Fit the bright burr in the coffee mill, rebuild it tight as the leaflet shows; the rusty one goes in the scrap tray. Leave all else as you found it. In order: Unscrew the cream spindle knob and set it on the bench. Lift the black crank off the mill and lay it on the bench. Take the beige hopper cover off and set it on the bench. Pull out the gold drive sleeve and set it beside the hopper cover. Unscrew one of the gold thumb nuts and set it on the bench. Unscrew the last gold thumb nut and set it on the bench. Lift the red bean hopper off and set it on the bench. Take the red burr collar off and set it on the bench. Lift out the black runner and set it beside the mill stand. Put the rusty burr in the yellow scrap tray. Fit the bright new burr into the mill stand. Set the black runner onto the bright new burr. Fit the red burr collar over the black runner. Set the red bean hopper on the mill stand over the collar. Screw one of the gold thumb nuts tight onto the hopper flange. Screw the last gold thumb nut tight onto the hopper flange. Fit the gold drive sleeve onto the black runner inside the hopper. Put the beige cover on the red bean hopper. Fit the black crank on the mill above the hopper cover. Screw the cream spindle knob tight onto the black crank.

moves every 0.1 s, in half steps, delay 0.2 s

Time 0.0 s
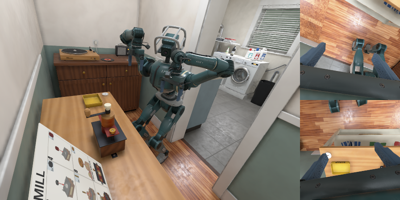C528 R482569487500600500570500429110e453529556 L537587427500600501431499573110e611541442

hold
R500496500 L500496500
R500484500e500484500 L500484500e500484500
R500468500e500466500 L500468500e500468500
R500454500e500456500 L500454500e500456500
R500446500e503454499 L500446500e499452502
R500448500e503454499 L500448500e499452502
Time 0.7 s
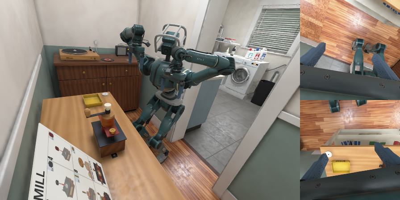C528 R482564487500600500570500429110e454525556 L537582427500600501431500573110e610537442

R500454500e500456500 L500452500e499454502
R500460500e500458500 L500458500e500458500
R500458500e500458500 L500460500e500458500
R500460500e500458500 L500462500e500460500
R500458500e500458500 L500458500e500458500
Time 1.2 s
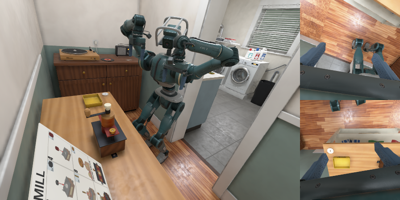C528 R482551487500600500570500429110e454513555 L537569427500600500431500573110e610525442

R500462500e497460501 L500462500e501460498
R500472500e494462501 L500472500e502464497
R500486500e497476501 Le502478497
hold
L500500500
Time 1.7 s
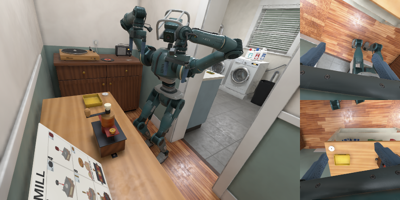C528 R482542487500600499570500429110e454503556 L537560427500600501431499573110e610514442

hold
hold
R500500500
B501502501
B502505502
B504510504
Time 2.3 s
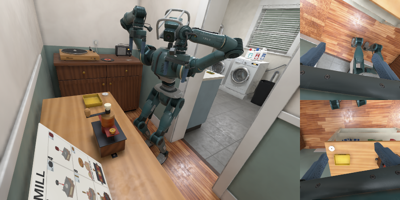C528 R482542487500600500570500429110e453502556 L537560427500600501431499573110e610514442

B506514505
B508519507
B510522509
B511526510
B512529511
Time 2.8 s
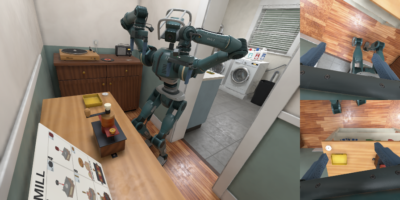C528 R485542481500600499571500430110e455502548 L541560421500600500430500572110e614513437

B513532512
B515534513
B515536514
B516538515
B516539515
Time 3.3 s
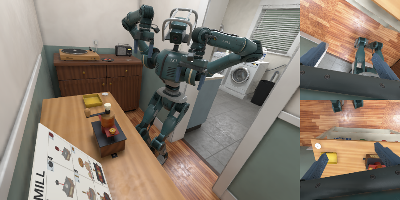C528 R494542462500600500574500433110e462502529 L553560405500600500427500569110e625513424

B517539515
B517539515
B517539515
B516539515
B515537514
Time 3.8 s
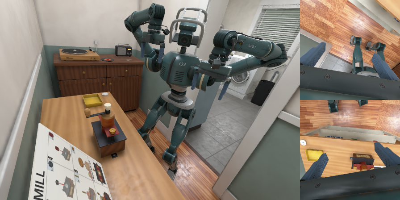C528 R507542439500600500578500437110e471502503 L569560385500600501424500564110e640513408

B514535514
B514532512
B513530512
B512527510
B510523509
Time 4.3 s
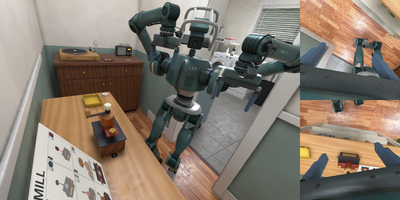C528 R520542418500600500581500441110e481502480 L585560367500600501420499560110e654514394

B508520508
B506516506
B505512504
B503507503
hold
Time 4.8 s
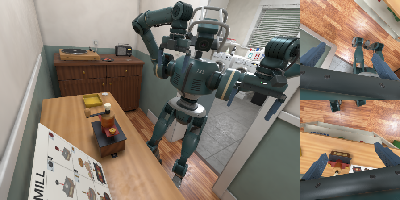C528 R529542405500600500583500443110e488502466 L595560357500600501418499558110e664514385

hold
hold
hold
hold
hold
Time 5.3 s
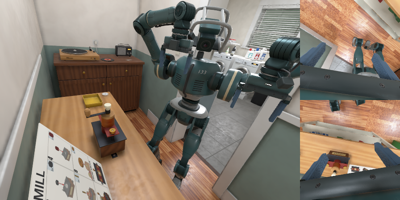C528 R530542403500600500583500444110e489502464 L596560355500600500418500557110e665513384

hold
R498486499500506500500
R494472498500516500500
R486474496500534500500
R478486490500550500500
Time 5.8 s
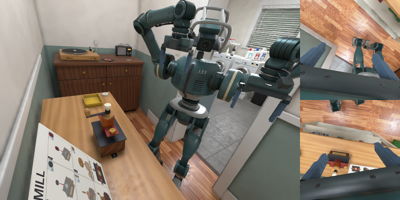C528 R530540403500600500581500442110e489501464 L596560355500600501418500557110e665513384

R473498489500558500500e509490511
R473506489500564500460e508488513
R470514487500574500460e507490512
R464522486500584500460e506492509
R459526482499596502460e506492509
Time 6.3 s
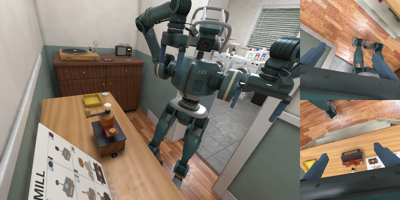C528 R524538400500600500544500410103e491499466 L597560355500600500418500557110e665514384

R456528483499604502460e510492507
R456528483500608500463e511492505
R455528482500610500500e498502496
R455528482500610500500e485512490
R455530482500608500500e481516489
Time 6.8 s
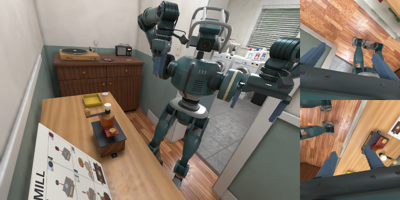C528 R513545396500600500454500411058e493497468 L597560355500600501418499557110e665514384

R455530482499610502500e482518488
R455528482499610502500e478520486
R455530482500610500500e483518486
R455530482500610500500e481520485
R455528482499610502500e479524484
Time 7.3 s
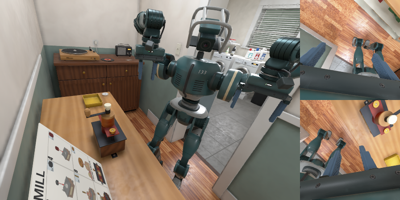C528 R501553391500600500401500490043e489501465 L597560355500600501418499557110e665514384

R455530482499610502500e475528483
R455530482500610500500e478530483
R455528482500610500500e481528482
R455528482499610502500e482526483
R455528482499610502500e485524483
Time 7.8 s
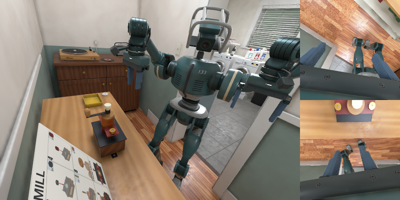C528 R489561386500600500438500579043e483508461 L596560355500600501418500557110e665514384

R455530482500610500500e486528481
R455530482500610500500e484530480
R457530481501610503500e486532481
R456528483501608503500e492528480
R459526482500602500500
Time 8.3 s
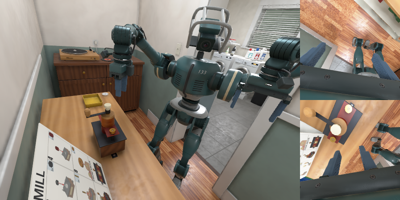C528 R477568381500600500533500594043e479515457 L596560355500600500418500557110e665513384

R462522484499590502500
R473516489499564502500
R484510494500542500500
R492506497500520500500
hold
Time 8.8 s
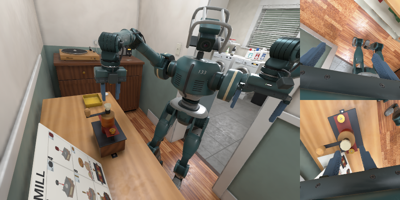C528 R468574377500600500590500544043e478520452 L596560355500600501418500557110e665514384

hold
hold
R496506499
R491518499
R490532501
R492540502
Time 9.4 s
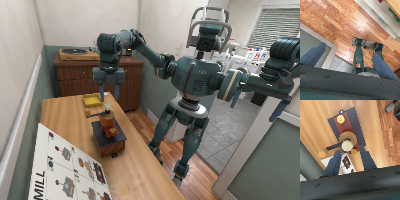C528 R467576377500600500592500539043e478521451 L597560355500600500418500557110e665513384

R494536501
R497526501500500500475
hold
R500502500
hold
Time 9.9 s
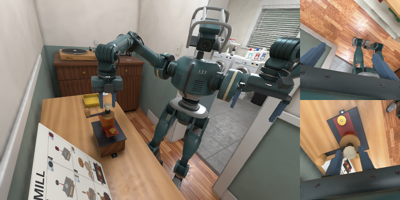C528 R465584377500600500592500539033e476524451 L596560355500600501418500557110e665513384

R500500500500492500500
R500500500500454500500
R500500500500410500500
R500500500500388500500
R500500500501384498500
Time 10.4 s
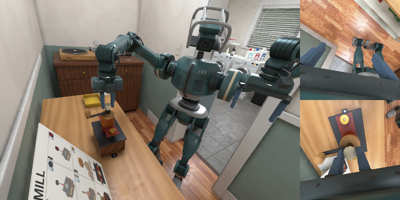C528 R465584377500600500581500558028e476525451 L597560355500600501418499557110e665514384

R500500500501384498500
R500500500501384498500
R500500500501384498500
R500500500501386498500
R501500498503384499500
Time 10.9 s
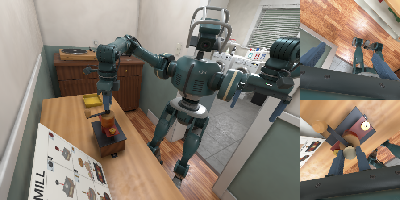C528 R465584377500600499490501599028e472529452 L597560355500600500418500557110e665514384

R499500497503384499500
R499500497501384498500
R501500498500384500500
R501500498500384500500
R501500498501384498500e499504497
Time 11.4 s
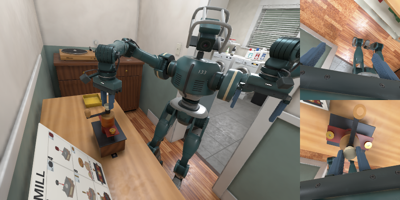C528 R465584377500600500409500540028e470533452 L597560355500600500418500557110e665514384

R501500498500384500500
R501500498500382500500
R502500497501382498500
R502500497501384498500
R501502498501384498500
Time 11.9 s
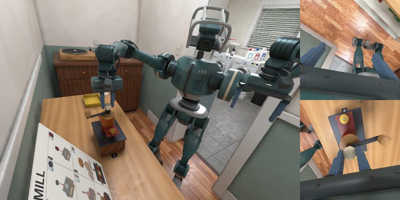C528 R465583377500600500420500440028e469535452 L596560355500600500418500557110e665513384

R501502498501384498500
R503502499501384498500
R503502499503382499500
R503502499503382499500e503502495
R503502499503384499500
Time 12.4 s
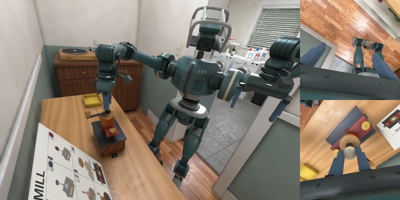C528 R465583377500600499512499401028e468538452 L596560355500600500418500557110e665513384

R503502499503384499500
R503502499503392499500
R503502499503430499500
hold
hold
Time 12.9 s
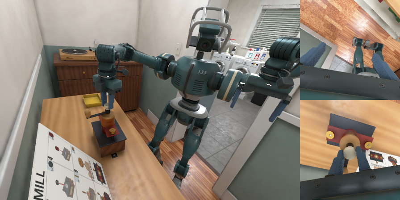C528 R465583377500600499590499457028e468539452 L596560355500600500418500557110e665514384

R503502499502500501500
R503502499502508501515
R503502499502548501500
R500500500502594501500
R499498502500618500500
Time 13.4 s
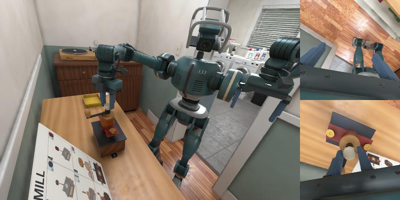C528 R465584377500600499590500456038e468540452 L596560355500600500418500557110e665514384

R499500502499622502500e502486501
R499500502499624502500
R501500498500622500500
R498500499500622500500
R500500500499622502500
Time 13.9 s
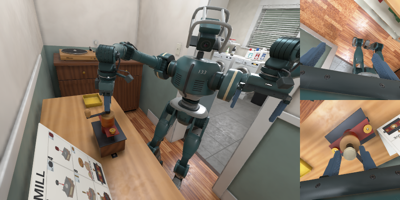C528 R465583377500600500505500400043e468537452 L597560355500600500418500557110e665513384

R500498500499622502500
R500500500500622500500e506486502
R500500500500622500500
R500500500499622502500
R500500500499622502500
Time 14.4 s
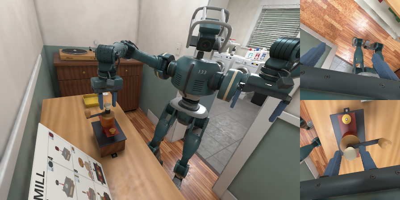C528 R465584377500600500413500451043e469535452 L596560355500600501418500557110e665513384

R500500500499620502500
R500498500500622500500
R500500500500622500500e508484498
R500500500499624502500
R500500500499624502500
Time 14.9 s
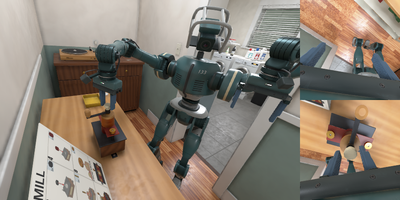C528 R465583377500600500417500556043e470533452 L596560355500600501418500557110e665513384

R500500500500622500500
R500500500500620500500
R498498499499620502500
R500498500500606500475
R500500500500524500500e506494499
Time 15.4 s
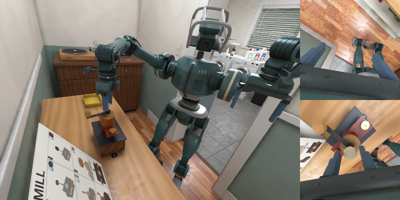C528 R465584377500600500514500599043e472529452 L596560355500600501418500557110e665513384

R500500500500434500500
R500500500500388500500
R498500499501378498500
R498500499501378498500
R498500499500378500500
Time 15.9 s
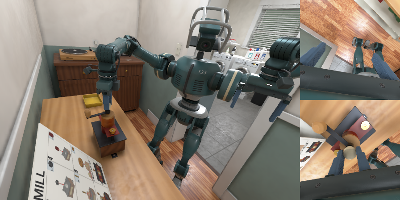C528 R465583377500600500491500600028e472529452 L596560355500600500418500557110e665514384

R499500497500376500500
R499500497500376500500e497508498
R499500497500378500500
R499500497501378498500
R501500498501376498500
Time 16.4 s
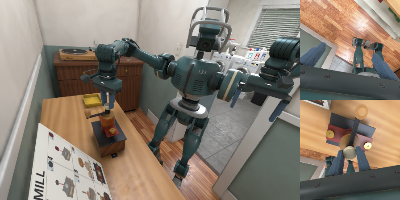C528 R465583377500600500407500536028e470532452 L596559355500600500418500557110e665514384

R502500497500376500500
R502500497501376498500
R502500497501376498500
R502500497501376498500e500504500
R502500497501376498500
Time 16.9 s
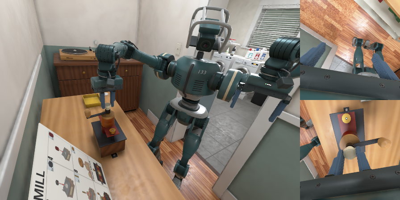C528 R465583377499600500426499433028e469535452 L596560355500600500418500557110e665514384

R504500498502376497500
R504500498502376497500
R503502499502378497500
R503502499503376499500
R503502499503376499500
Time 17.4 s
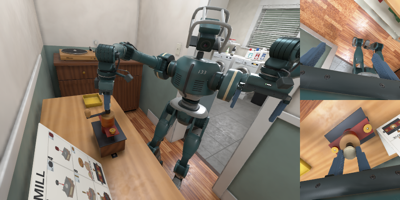C528 R465583377500600499528499404028e468537452 L596560355500600500418500557110e665513384

R503502499503386499500
R503502499503426499500
R503502499503472499500
hold
hold
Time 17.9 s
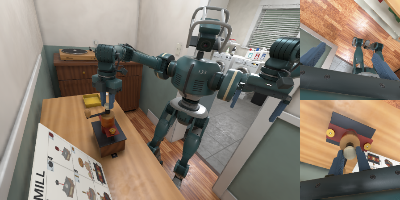C528 R465583377500600499592499460028e468540452 L596560355500600500418500557110e665513384

R503502499502550501515e504490501
R503502499502598501500
R500500500502620501500
R499500502500622500500
R499500502499622502500
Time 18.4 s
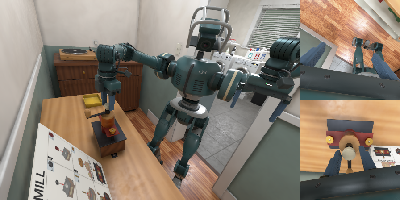C528 R465583377500600500566500425043e468539451 L597560355500600501418499557110e665513384

R500500500499624502500
R500498500499624502500e504486501
R500498500500624500500
R500500500500622500500
R500500500499622502500
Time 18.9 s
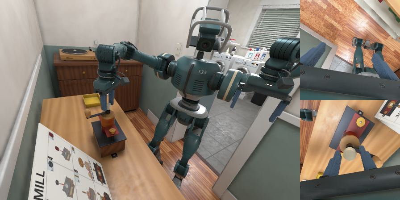C528 R465583377500600500461500408043e469537452 L596560355500600501418500557110e665514384

R500500500499622502500
R500500500499622502500e504486501
R500500500500622500500
R500498500500622500500
R500500500499622502500
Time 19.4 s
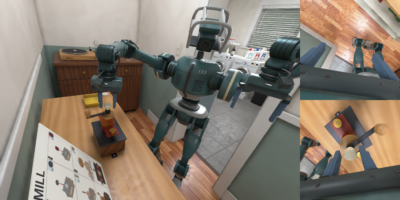C528 R465583377500600500400500493043e470534452 L596560355500600500418500557110e665513384

R500500500499622502500
R500500500500622500500e508484498
R500500500500622500500
R500498500499622502500
R500500500499622502500
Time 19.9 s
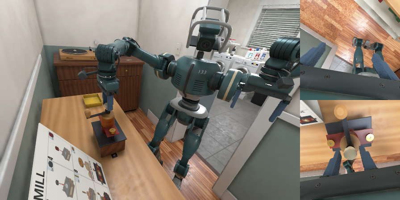C528 R465583377500600500450500587043e471531452 L596560355500600500418500557110e665513384

R498500499500622500500
R500500500500604500475
R500500500500522500500
R502500501500434500500
R499500502501388498500e496508499
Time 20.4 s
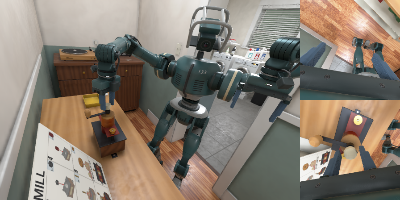C528 R465583377500600500545500589038e473528452 L596560355500600501418500557110e665513384

R498500499501378498500
R498500499500376500500
R498500499500376500500
R498500499500378500500
R499500497500378500500
